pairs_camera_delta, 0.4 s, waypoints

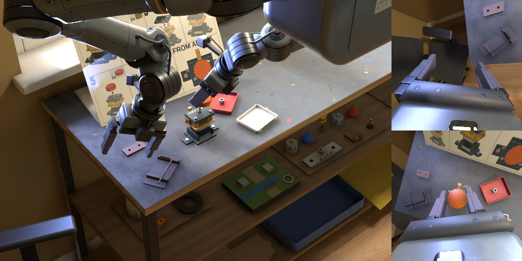R 12 -89 1664, -48 46 75, 48 -58 66, 43. L -153 40 1461, -38 64 66, 90 9 43, 94. Base. Camera 1148, -2 -75 -66

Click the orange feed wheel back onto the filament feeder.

R: position x=-7 y=+8 z=-2 rotation rx=-0.1 ry=+0.0 rz=+0.0 grip=-25 | L: position x=+0 y=+0 z=+0 rotation rx=-0.3 ry=+0.4 rz=+0.6 | base forward=+0 left=+1 turn_left=+0.0
